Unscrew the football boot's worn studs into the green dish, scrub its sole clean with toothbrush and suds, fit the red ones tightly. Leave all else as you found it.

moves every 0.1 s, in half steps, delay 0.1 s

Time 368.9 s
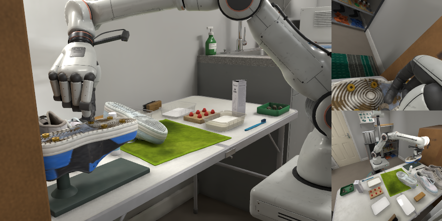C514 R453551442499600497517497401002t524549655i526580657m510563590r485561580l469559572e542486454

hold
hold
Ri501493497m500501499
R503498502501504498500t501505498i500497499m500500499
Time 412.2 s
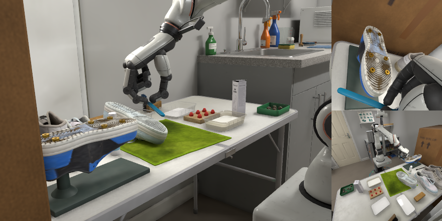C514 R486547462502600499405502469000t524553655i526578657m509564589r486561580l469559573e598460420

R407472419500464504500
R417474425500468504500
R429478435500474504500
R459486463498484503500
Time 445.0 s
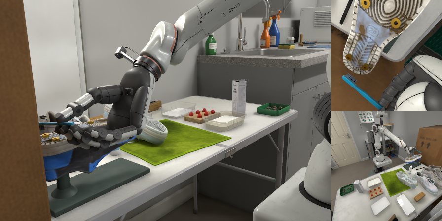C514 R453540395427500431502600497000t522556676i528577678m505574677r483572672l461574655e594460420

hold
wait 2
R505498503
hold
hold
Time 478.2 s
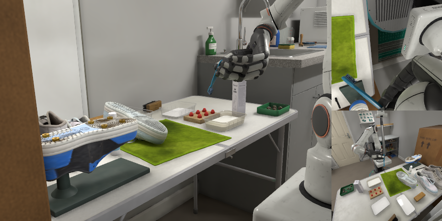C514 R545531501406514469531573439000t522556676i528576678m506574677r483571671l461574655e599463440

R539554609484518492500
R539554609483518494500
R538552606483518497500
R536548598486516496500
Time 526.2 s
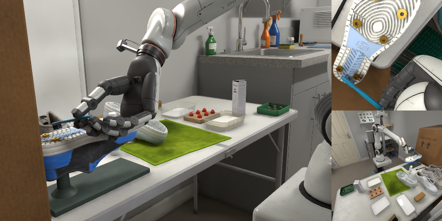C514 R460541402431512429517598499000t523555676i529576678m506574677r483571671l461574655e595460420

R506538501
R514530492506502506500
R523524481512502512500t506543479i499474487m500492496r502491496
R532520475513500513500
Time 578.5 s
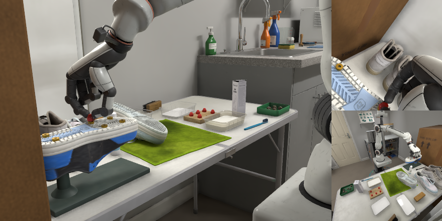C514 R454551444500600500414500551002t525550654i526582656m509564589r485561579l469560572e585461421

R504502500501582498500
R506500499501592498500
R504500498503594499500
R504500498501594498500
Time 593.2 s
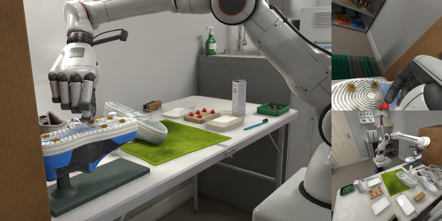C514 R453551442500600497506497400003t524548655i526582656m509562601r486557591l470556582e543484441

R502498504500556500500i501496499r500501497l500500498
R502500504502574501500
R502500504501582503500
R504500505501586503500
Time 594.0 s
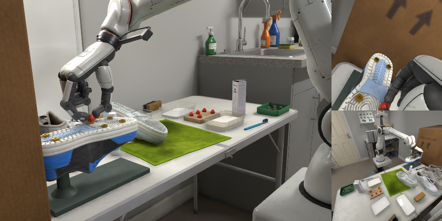C514 R453551443499600498419498442002t523548655i526581657m509562599r486558587l469556579e571466431

R506500501502560504500t502504498i500496498m500500498r500501499l501501499
R506500501503552502500
R506500499503548502500t502504498m500500497r500501498l500501498
R506500499502544501500t502505498i501495498r499501498
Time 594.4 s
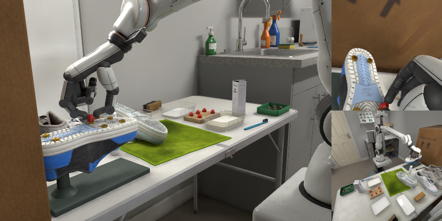C514 R453551444497600499401497484001t524549655i526581656m509562597r486559587l470557578e582462425

R506500499502540501500m500500498r499501498l500500498
R504498500502538501500t501506497i501494497m500501498r500501498
R506500499503538499500
R506500499503538499500t501508497i501492497m500501498r500501497l501501498
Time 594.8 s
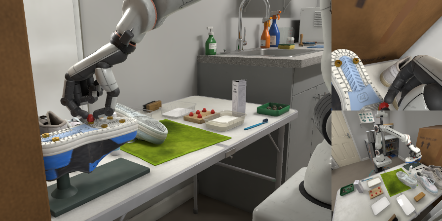C514 R454551444496600500402496520001t524549654i526581656m509563594r486560584l469558576e587461422

R504500498503540499500
R504500498501546498500t502509496i502491496m500500497r499501497l500501498
R504500498501552498500
R506500499503562499500
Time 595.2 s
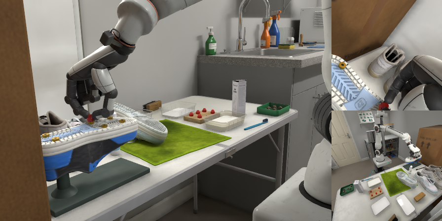C514 R454551444497600501411497546001t524550655i526581657m510564592r486560581l469559574e587461421

R504500498503570499500
R504500498503580499500
R504500498501588498500m500501499r500501499l500501499
R501500498501590498500
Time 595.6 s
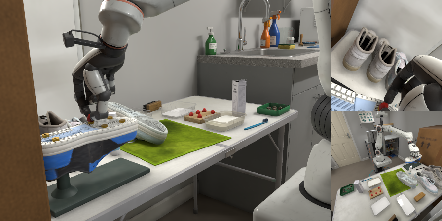C514 R455551444497600503453496588001t524549655i526581657m509563590r485561580l469559573e574464418

R501500498501590498500
R501500498501588498500
R501500498501586498500
R501500498499582497500
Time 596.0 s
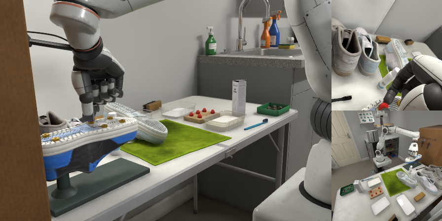C514 R455551443499600504510496599002t524549655i526580657m509564589r485561580l468560572e559470416

R500500500499574497500
R500500500499550497500
hold
R502500501498504499500
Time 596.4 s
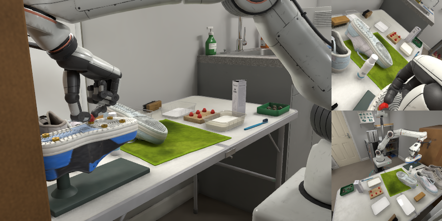C514 R455551443501600504558496581002t524549655i526580657m509564589r485561580l468560572e542481416

hold
Ri501493496
Rt501505498i500496498
R501498503t500499500i501500500
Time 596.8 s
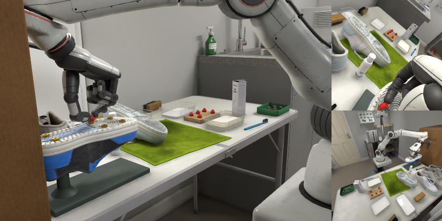C514 R455551442502600503560496580002t524549655i526580657m509564589r485561580l468560572e541482416

R501494503500484500500i500501500
R502488504500456500500t500498500i500502500
R505486503500432500500t500498500i499503500
R503490502500420500500t500497500i499504500
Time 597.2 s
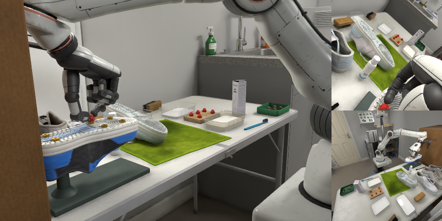C514 R455550443502600504541496591005t523547655i526582657m509564589r485561580l468560572e550475415

R503496499499414502500i499506500m500498506r500500504l500500503
R503496499499414502500t501499500m500499508r500497508l501497506
R503496502499412502500m499500508r500498505l502496508
R502496501498412503500m499500508r500497508l501498505
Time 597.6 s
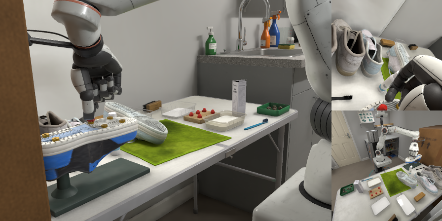C514 R455550444501600504478496598010t524544655i525588657m509563596r486559586l469558577e570465417

R502496501498412503500m500500503r500498506
R502496501500422504500m500500503l501500502
R502496501498430503500m500500503r500500503l501500502
R502496501498436503500m500499504l501500502
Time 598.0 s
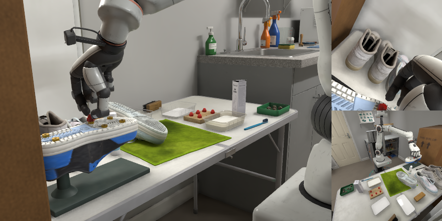C514 R454550444499600503430497571010t524545655i525589657m509563601r486557592l469556581e582462420

R501496503498444503500l500500502
R501496503498452503500m500500502l500499502
R501496503498458503500
R502496501499462502500
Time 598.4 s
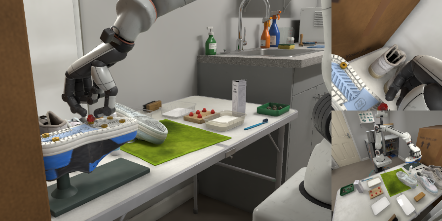C514 R454550444498600502406497535009t524545655i525589657m509562605r486557594l469556584e587461421

R502498501499462502500l501500500
R500498500497462501500
R500498500497460501500
R500498500497458501500
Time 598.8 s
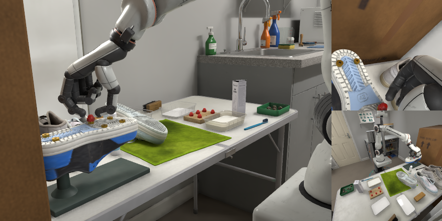C514 R454550444497600502400497503009t524545655i525589657m509562605r486557594l470556585e585461423

R500498500497454501500
R500496500497450501500
R500498500497442501500
R500498500497436501500
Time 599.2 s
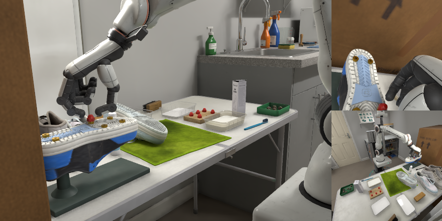C514 R453550444497600501406497467009t524545655i525589657m509562605r486557594l470556584e578463427

R498498499497428501500
R499498497497422498500
R501500498497418498500
R501504498497414498500
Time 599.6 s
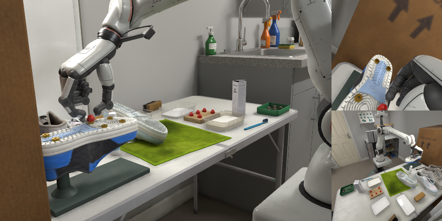C514 R453550443497600500431498427009t524545655i525589657m509562605r486557594l470556584e568467432

R502506497498416496500
R502508497498422496500
R502506497498436496500
R501502498498464496500
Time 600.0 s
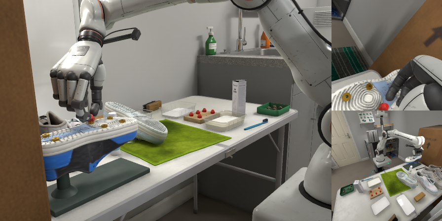C514 R453551443498600498487498401009t524545655i525589657m509562605r486557594l470556584e549479439

R501500498500488496500
hold
hold
hold
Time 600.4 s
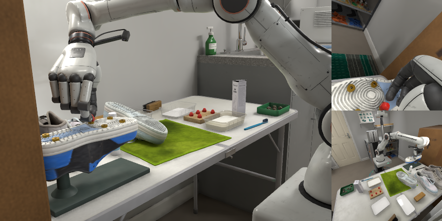C514 R453552443500600498503498400009t524545655i525589657m509562605r486557594l470556584e543484441

hold
Rt500505500i500495500
hold
Rt500504500i500495500
Rt500503500i501495500
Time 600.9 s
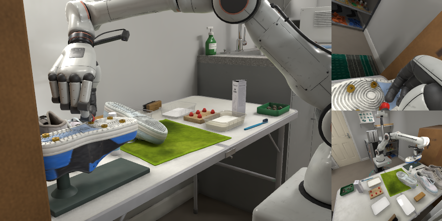C514 R453552443500600498503498400003t524549655i525584657m509562605r486557594l470556584e543484441

Rt500498500i501495500
Rt500500499i500498499
Rt500503497i500497497m500500498r500500498l500500498
Rm500500496r500500496l500500497
R503498502499514502500t501504499i501495498m500499495r500500496l501500496
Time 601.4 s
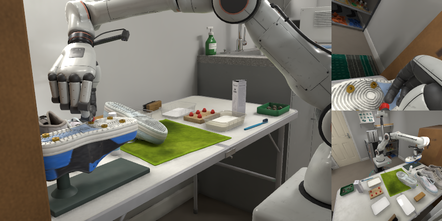C514 R453552443501600498503498400002t524549654i526582657m509562605r486557593l470556584e543484441

R503498502499540502500t501504499m500500495r500500496l501501496
R503498502502562501500t501505499i501494498m500500495r500501496l501501497
R503498502502578501500t501506498i501493497m500500496r500501496l500501497
R504498505501586503500m500500496r500501497l500501497
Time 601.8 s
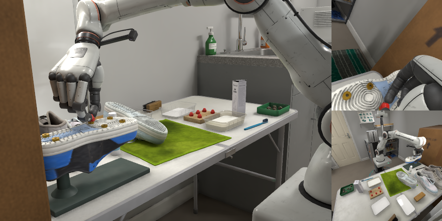C514 R453552443500600498469498405002t524549655i526582657m509562597r486557587l470557579e555474438

R505498503500586504500t500507497i501493497m500501497r500501497
R505498503502584504500t500508497i501492496m500501497r500501497l500501498
R505498503502578504500
R505498503502570504500t501509497i502491496m500501497r499501497l500501498
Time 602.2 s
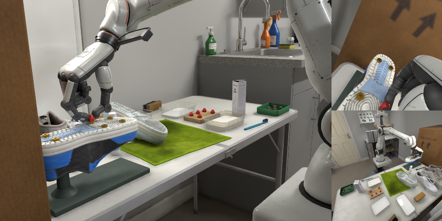C514 R453552443499600498423498437002t525549655i526582657m509563594r486558584l469558576e569466432

R506498501502564504500
R506498501502556504500
R504500500502548501500t500509496i502490495m500500498r500502498l500501498
R504500500502546501500
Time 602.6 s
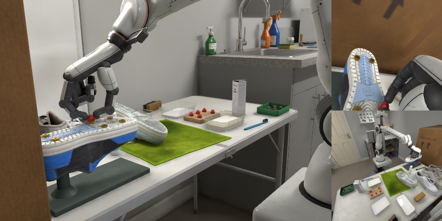C514 R453551444497600499402497480002t525550655i526582657m509564591r485559581l469559574e582462425

R504500500502542501500
R504500500502538501500
R504500500503536499500
R504500500503538499500
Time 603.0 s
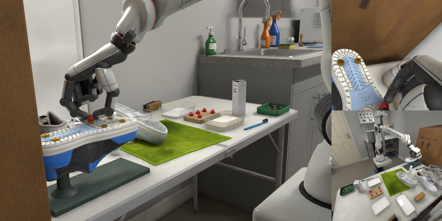C514 R453551444496600500401496512002t525550655i526582657m509564589r486561580l468560572e586461422

R504500500503538499500
R504500500502540501500
R504500500500546500500
R504500500501554498500
